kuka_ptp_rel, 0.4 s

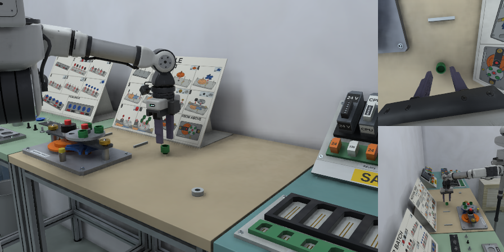R joints -63 103 102 99 79 77 48, 745 131 52, 0 0 -100, 99 15 0, 43. Torso joints 596. Base. Camera -25 -594 368, 75 61 -26, 63 -78 -2

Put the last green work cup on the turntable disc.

PTP_REL {A1 0.24, A2 -0.57, A3 0.65, A4 -0.12, A5 0.62, A6 -0.53, A7 -0.13}
